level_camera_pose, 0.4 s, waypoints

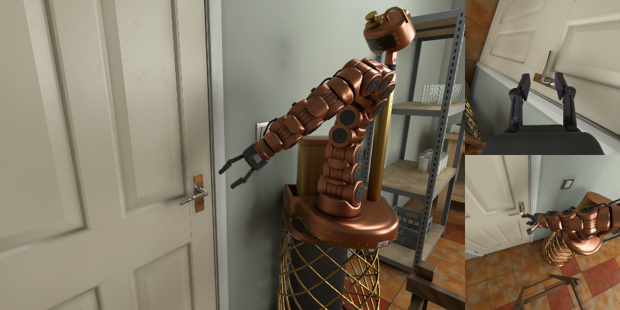R -15 275 785, -76 64 9, -63 -76 15, 46. Camera 1389, 0 25 97, 100 2 0
R496569446424564509437424515046

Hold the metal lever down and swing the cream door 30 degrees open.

R477577455426566508449435557046
